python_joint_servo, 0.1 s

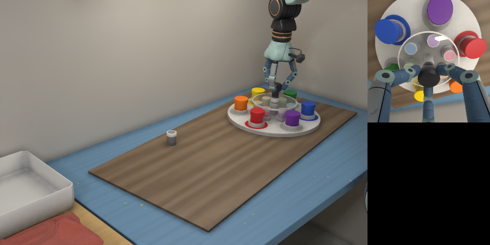R joints 22 23 102 6 45 -66, 438 -181 121, 1 0 -100, 76 65 1, 30, tips 0 -24 146, 20 11 146, -20 11 146. Torso joints 230. Base. Camera -228 1122 628, 57 -71 -41, -78 -63 1
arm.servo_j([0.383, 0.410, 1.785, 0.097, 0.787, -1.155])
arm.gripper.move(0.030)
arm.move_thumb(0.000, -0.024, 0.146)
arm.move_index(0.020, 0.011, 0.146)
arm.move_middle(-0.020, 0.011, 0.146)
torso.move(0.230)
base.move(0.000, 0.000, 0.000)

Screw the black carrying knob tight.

arm.servo_j([0.379, 0.412, 1.782, 0.092, 0.787, -0.693])
arm.gripper.move(0.016)
arm.move_thumb(0.000, -0.009, 0.140)
arm.move_index(-0.001, 0.001, 0.135)
arm.move_middle(-0.001, 0.000, 0.136)
